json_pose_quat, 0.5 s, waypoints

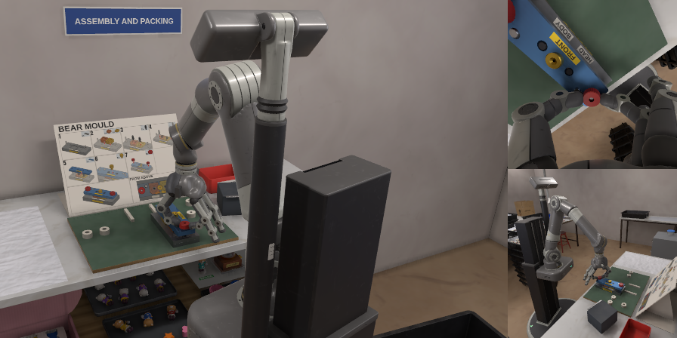R 468 -49 67, 0 0 -100, -83 -56 0, 24, tips 0 -26 158, 30 102 173, 0 21 160, -30 103 173. Base. Camera -639 730 812, 67 -63 -38, -66 -75 6
{"arm": {"position": [0.468, -0.049, 0.067], "rotation": [0.001, -0.883, 0.470, 0.001], "gripper": 0.024, "thumb": [0.000, -0.026, 0.158], "index": [0.030, 0.102, 0.173], "middle": [0.000, 0.021, 0.160], "ring": [-0.030, 0.103, 0.173]}, "base": [0.000, 0.000, 0.000]}

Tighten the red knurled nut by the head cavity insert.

{"arm": {"position": [0.467, -0.049, 0.066], "rotation": [0.001, -0.760, 0.650, 0.001], "gripper": 0.027, "thumb": [0.000, -0.028, 0.158], "middle": [0.000, 0.024, 0.160]}}
